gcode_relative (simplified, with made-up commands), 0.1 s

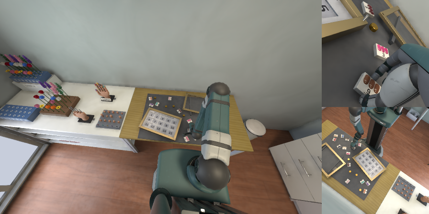R 418 -49 24, -1 -8 -100, 100 -6 0, 18, tips 15 23 124, 15 70 125, 6 43 74. Base. Camera 11 181 967, 56 6 -83, 11 -99 0

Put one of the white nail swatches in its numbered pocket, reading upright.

G91 G1 X0.1 Y-0.5 Z-0.1 A4.0 B-1.0 C-6.1 S2.3
M100 (thumb) 0.4 1.1 0.5
M100 (index) 0.1 -1.1 0.2
